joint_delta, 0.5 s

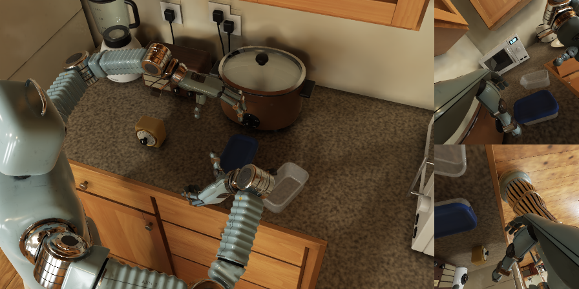R joints 59 45 -36 93 -64 91 -22, 445 13 147, -2 100 -1, -52 -1 -86, 108, tips 16 23 126, 25 155 127, 7 155 127, -11 156 122, -28 156 103. L joints 51 72 -26 113 79 -58 18, 555 155 202, 3 -11 -99, -84 54 -8, 108, tips 16 -23 126, 25 -155 127, 6 -155 127, -11 -156 122, -28 -156 103. Torso joints 413. Camera 240 -713 1145, 21 61 -76, 92 -39 -5

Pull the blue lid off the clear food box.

R458496484470572415756500m500500500 L481431462466480549425500
